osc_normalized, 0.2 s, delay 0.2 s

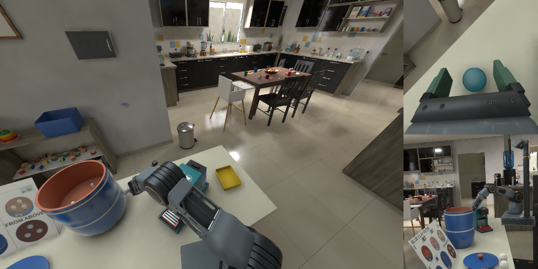R 575 307 66, 70 -35 -63, -46 -89 -1, 84. Base. Camera 24 148 780, 77 -17 -62, -22 -98 0

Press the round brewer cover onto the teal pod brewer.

[-0.002, 0.001, -0.086, 0.000, 0.000, 0.000, -0.80, 0.000, 0.000, 0.000]
